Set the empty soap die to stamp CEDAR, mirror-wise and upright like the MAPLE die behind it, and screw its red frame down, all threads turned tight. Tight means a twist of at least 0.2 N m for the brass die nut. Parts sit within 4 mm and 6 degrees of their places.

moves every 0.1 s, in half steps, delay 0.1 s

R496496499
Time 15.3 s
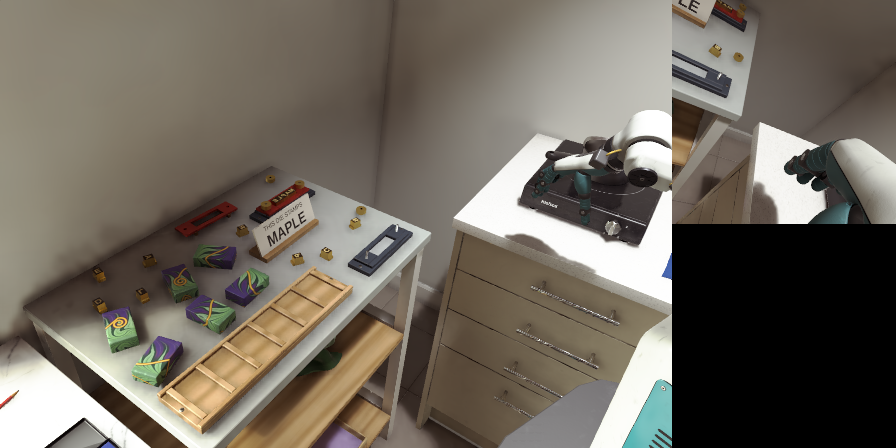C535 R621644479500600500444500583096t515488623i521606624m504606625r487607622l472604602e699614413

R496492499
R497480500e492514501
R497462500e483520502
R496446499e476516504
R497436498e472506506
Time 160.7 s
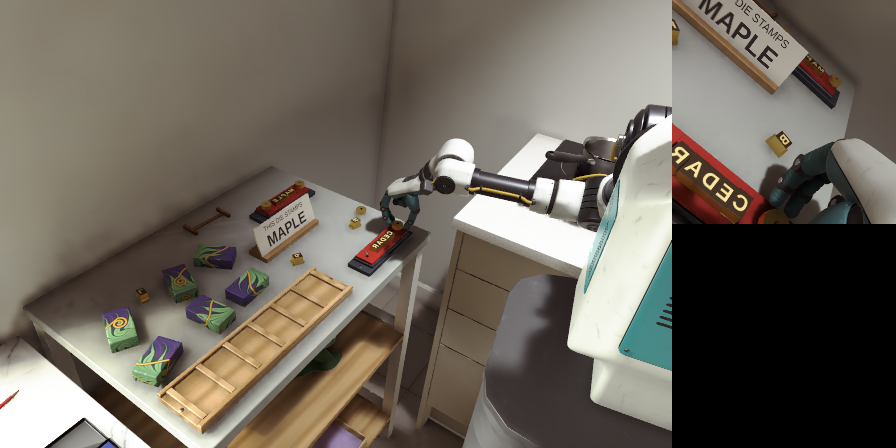C535 R546683516501600500411500546029t515525624i524569625m506569625r490540566l478539559e632630457

R500496503497416500500
R499496502497416500500
R498496499499416502500
R498498499502418501500
R498500499502424501500
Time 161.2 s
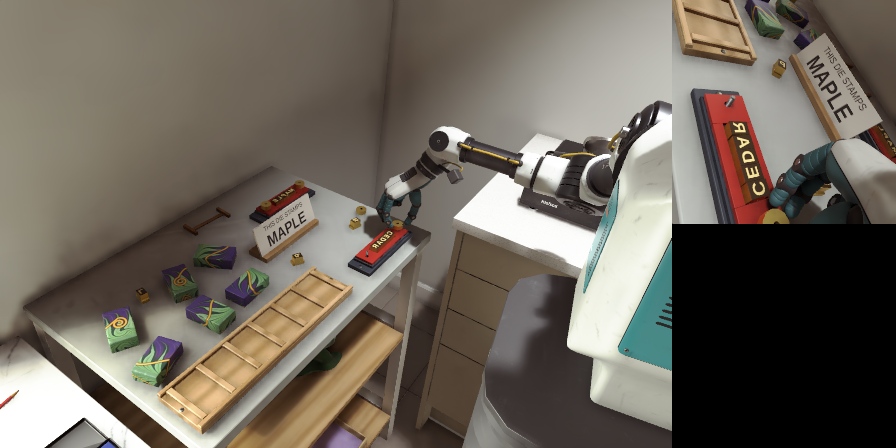C535 R546683516500600499402500479029t515525624i524569625m506569625r490540566l478540559e624624465

R498502496500440500500
hold
R501498496500488500500
hold
R502496497500500500500
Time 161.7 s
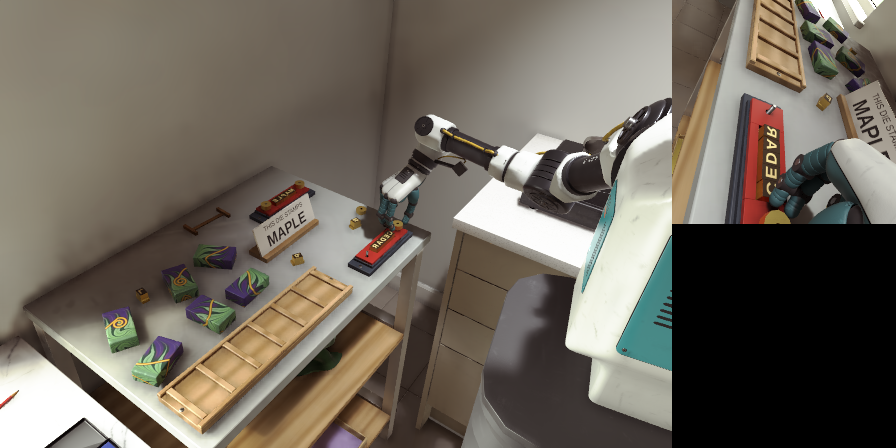C535 R545684516500600499414500448029t515525624i524569625m506569625r490540566l478540559e610624467

Rt500504500i500496500m500496500
R500498497t500505500
R500500497i500496500m500496500
R501500498500508500500t500499500i500496500m500496500
R501498498500518500500t500502499i499500500m500499500
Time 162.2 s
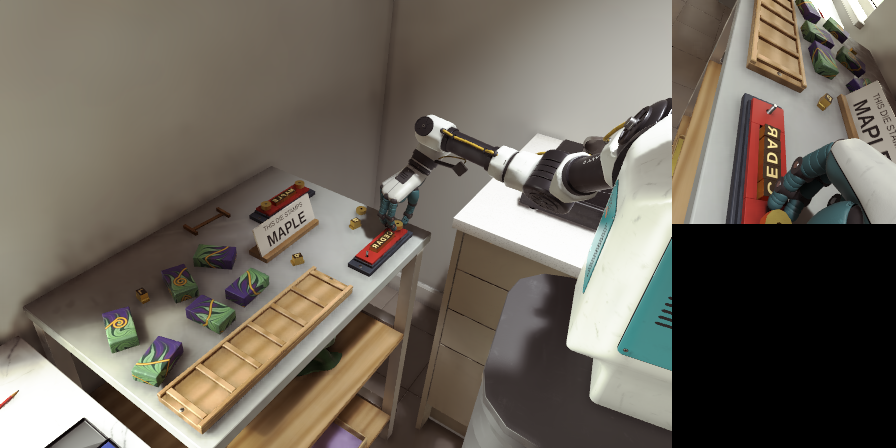C535 R546684516500600499414500449022t515528625i524565625m506565625r490540566l478540559e609624467

R501498498501538498500t501510497i499498499m500497498r500501498l501500499
R503498500501558498500t501516495i499495498m500494497r500500497l501500497
R502496497500574500500t501517495i499493498m500493497
R502496497502580501500t501515496r500500497l501500497
R500496497502582501500m500492497r500500497
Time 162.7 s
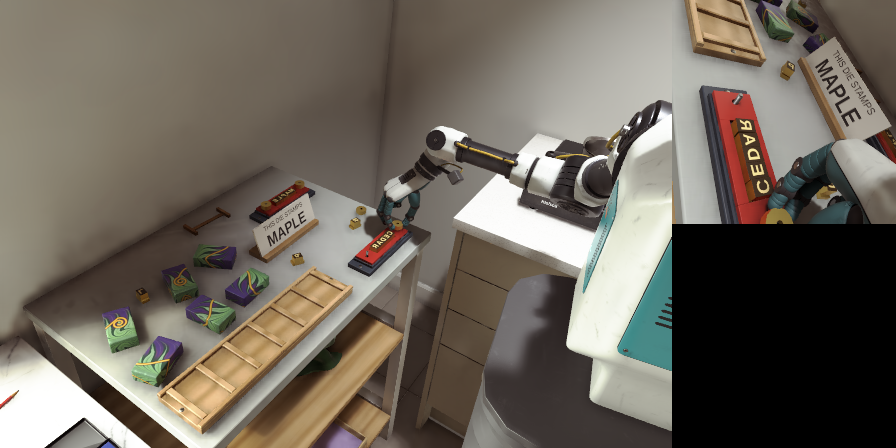C535 R546685516501600499401500487019t515531623i523564625m506565625r490540563l479540557e622625465

R500496497502584501500r500500497l500500498
R500496497500584500500t501513496r500500497l500500498
R500496497500586500500
R498496499500592500500m499491497r500501497l500501498
R498496499500598500500
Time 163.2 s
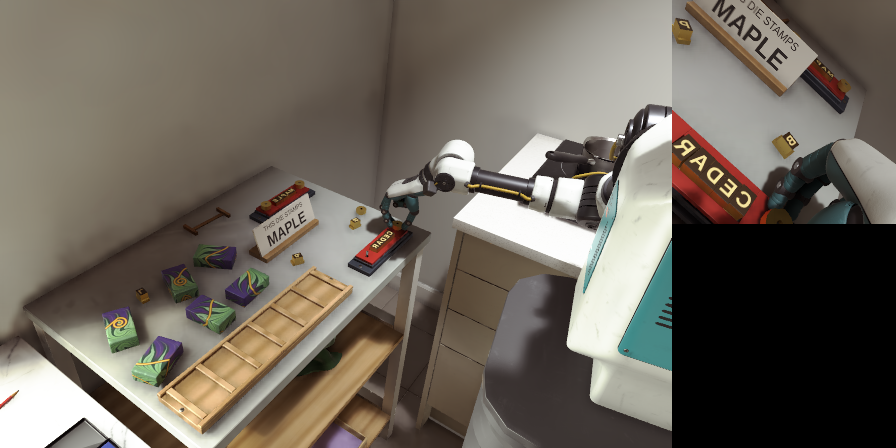C535 R546685516500600499415500552019t515531624i523564625m507565625r490540559l479540554e632629458

R498496499500608500500
R500496500501614498500r500501499l500501498
R500496500501620498500
R500496500501622498500
R500496500501622498500t501514496m500492497r500501499
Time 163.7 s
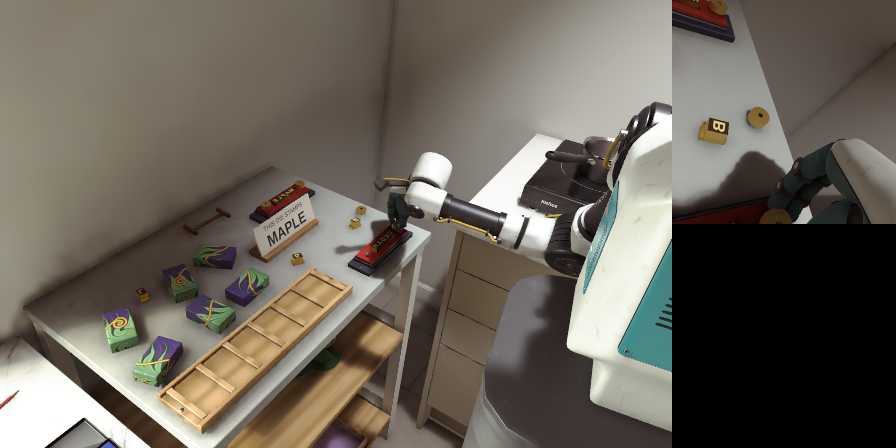C535 R546685516499600499489501599019t516530624i523564625m506564625r490541557l478541551e617643444

R501496498501620498500
R503496500501620498500
R503496500500622497500
R501496498500620497500
R501496498500614497500
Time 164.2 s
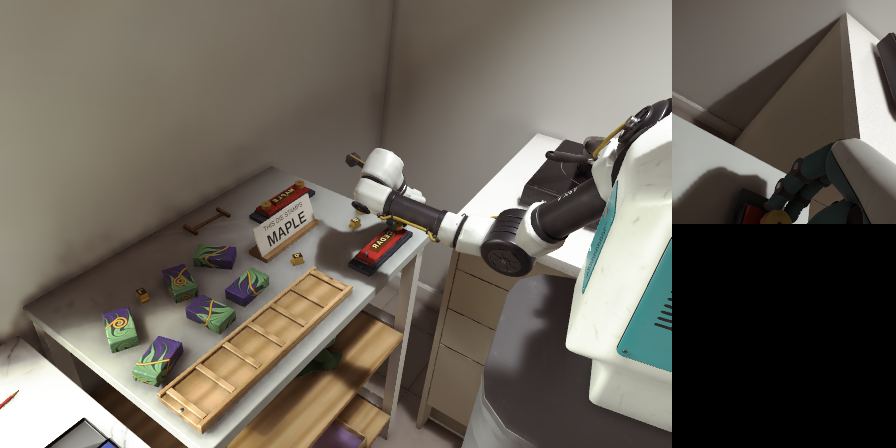C535 R545685516499600500577501564019t515530624i523563625m506564625r490542556l478542551e586641442

R502496497501602498500
R502494497500586500500
R502494497500560500500
R502494497500530500500
hold
